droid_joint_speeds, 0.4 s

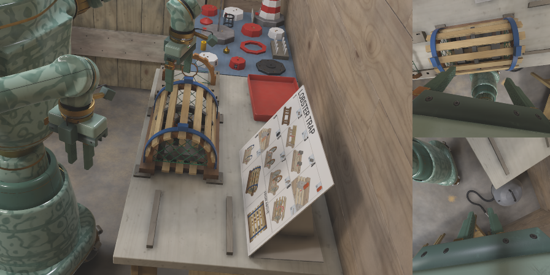R joints 120 57 -96 105 -118 122 -84, 478 -297 265, -1 0 -100, 100 0 -1, 29. L joints 120 35 -100 99 -109 109 28, 498 155 251, -1 0 -100, 1 -100 0, 110. Torso joints 269. Base. Camera 980 -955 956, -26 76 -60, 92 39 9

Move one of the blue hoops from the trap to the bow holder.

[0.06, 0.08, 0.10, 0.14, -0.04, 0.09, 0.03, 0.73, 0.04, 0.06, 0.12, 0.14, -0.08, 0.09, 0.07, 0.00, -0.082, 0.000, 0.000, 0.000]
